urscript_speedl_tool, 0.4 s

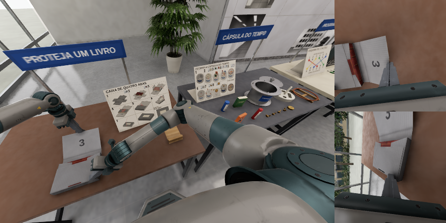R -379 642 134, -72 64 -26, 60 77 21, 0. L -552 603 385, 0 100 0, -32 0 95, 0. Base. Camera 688, 0 74 67, 100 0 0

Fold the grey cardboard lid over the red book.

speedl(in_tool([0.000, 0.000, 0.000, 0.00, 0.00, 0.00]), a=5) # right
rq_move(255) # right
speedl(in_tool([0.001, -0.155, -0.151, 0.00, 0.00, 0.00]), a=5) # left
rq_move(255) # left
set_base([0.000, 0.000, 0.000])
